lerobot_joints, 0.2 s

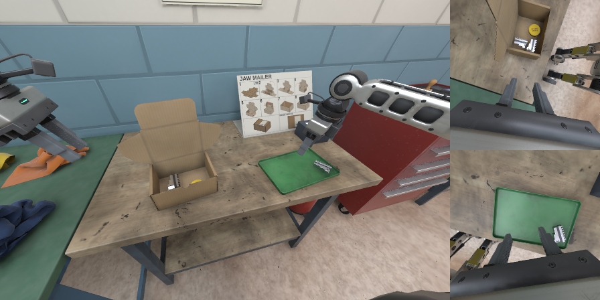R joints 84 73 -78 99 90 -88 -3, 446 -379 130, 12 8 -99, 49 -87 0, 54. L joints 113 60 -97 99 117 -86 -42, 442 236 240, 5 -34 -94, -99 -14 0, 34. Torso joints 411. Base. Head -13 39. Camera 123 -20 445, 75 -18 -63, -23 -97 0
{"right_j1.pos": 83.8, "right_j2.pos": 73.3, "right_j3.pos": -78.4, "right_j4.pos": 99.4, "right_j5.pos": 89.9, "right_j6.pos": -87.5, "right_j7.pos": -3.5, "right_grip.pos": 49, "left_j1.pos": 112.7, "left_j2.pos": 60.3, "left_j3.pos": -96.6, "left_j4.pos": 99.1, "left_j5.pos": 116.7, "left_j6.pos": -86.2, "left_j7.pos": -41.8, "left_grip.pos": 31, "t1.pos": 411.1, "forward.pos": 0.0, "left.pos": 0.0, "turn_left.pos": 0.0, "pan.pos": -13.5, "tilt.pos": 39.4}

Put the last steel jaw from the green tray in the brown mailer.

{"right_j1.pos": 82.8, "right_j2.pos": 77.0, "right_j3.pos": -77.3, "right_j4.pos": 93.2, "right_j5.pos": 90.8, "right_j6.pos": -88.0, "right_j7.pos": -15.9, "right_grip.pos": 50, "left_j1.pos": 112.7, "left_j2.pos": 60.3, "left_j3.pos": -96.6, "left_j4.pos": 99.1, "left_j5.pos": 116.7, "left_j6.pos": -86.2, "left_j7.pos": -41.7, "left_grip.pos": 31, "t1.pos": 411.1, "forward.pos": -0.1, "left.pos": 0.0, "turn_left.pos": 0.0, "pan.pos": -13.4, "tilt.pos": 39.4}
